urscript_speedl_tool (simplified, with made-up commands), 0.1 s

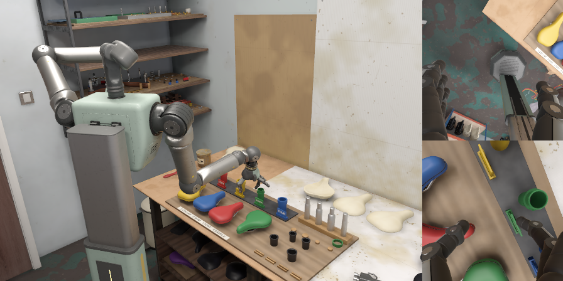R 150 935 1678, -7 96 27, 95 -2 32, 69, tips 0 -44 145, 23 102 129, 0 43 147, -23 103 129. L -517 522 1824, 0 100 0, 96 0 -29, 126, tips 0 76 145, 23 -74 147, 0 -74 147, -23 -74 147. Base. Camera 1059, -2 36 93, 100 5 0

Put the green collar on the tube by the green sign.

right: speedl(in_tool([-0.183, 0.081, -0.056, -0.18, 0.24, 0.67]), a=5)
right: rq_move(113)
right: set_thumb([0.000, 0.000, 0.000])
right: set_index([0.000, 0.000, 0.000])
right: set_middle([0.000, 0.000, 0.000])
right: set_ring([0.000, 0.000, 0.000])
left: speedl(in_tool([0.000, 0.000, 0.000, 0.00, 0.00, 0.00]), a=5)
left: rq_move(0)
left: set_thumb([0.000, 0.000, 0.000])
left: set_index([0.000, 0.000, 0.000])
left: set_middle([0.000, 0.000, 0.000])
left: set_ring([0.000, 0.000, 0.000])
set_base([0.000, 0.000, 0.00])
